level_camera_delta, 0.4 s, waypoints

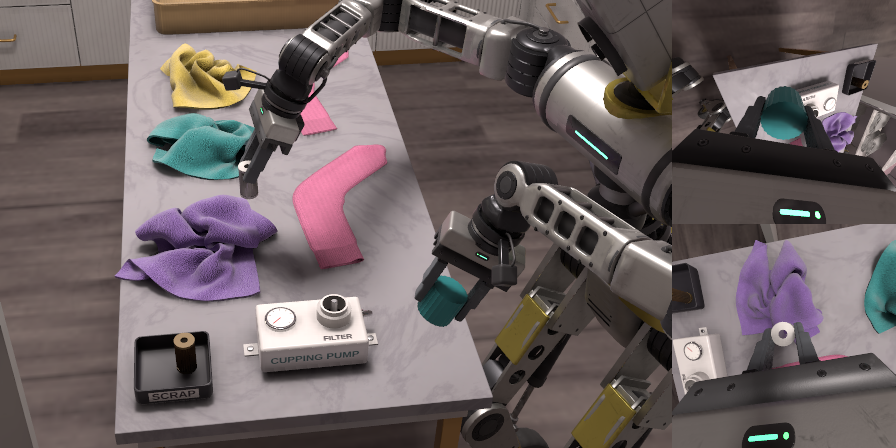R -116 922 1276, -41 91 -9, -23 -1 97, 28. L 165 904 957, -41 91 -1, -90 -40 19, 51. Base. Camera 1902, 2 63 78, 100 -2 0

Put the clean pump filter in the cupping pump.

R582502372499464500472 L500500500500500500490 B500500500
